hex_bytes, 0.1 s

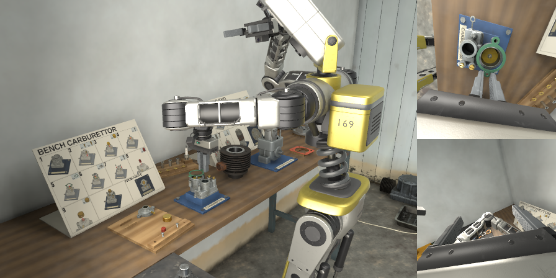R 96 60 1217, -80 7 -60, -59 15 80, 110. L -29 550 1270, 0 100 0, -74 0 68, 14. Base. Camera 1482, -1 33 95, 100 2 0

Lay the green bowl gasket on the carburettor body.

800800800800800800000801800829800800800E2B800800800
